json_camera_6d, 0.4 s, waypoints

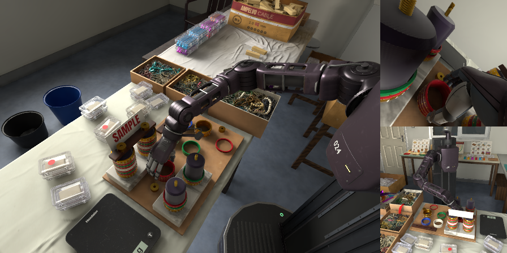R -86 137 741, -8 68 73, -58 57 -58, 69, tips 14 1 104, 18 87 105, 4 79 105, -11 85 102, -23 85 88. Base. Camera 693, 8 -68 -73
{"arm": {"position": [-0.086, 0.137, 0.741], "rotation": [0.808, 0.472, -0.352, -0.584, 0.565, -0.583], "gripper": 0.069, "thumb": [0.014, 0.001, 0.104], "index": [0.018, 0.087, 0.105], "middle": [0.004, 0.079, 0.105], "ring": [-0.011, 0.085, 0.102], "little": [-0.023, 0.085, 0.088]}, "base": [0.000, 0.000, 0.000]}

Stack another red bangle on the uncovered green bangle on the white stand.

{"arm": {"position": [-0.086, 0.137, 0.741], "rotation": [0.808, 0.472, -0.352, -0.584, 0.565, -0.583], "gripper": 0.054, "thumb": [0.015, 0.009, 0.105], "index": [0.018, 0.087, 0.105], "middle": [0.003, 0.070, 0.104], "ring": [-0.011, 0.085, 0.102], "little": [-0.023, 0.085, 0.087]}, "base": [0.000, 0.000, 0.000]}
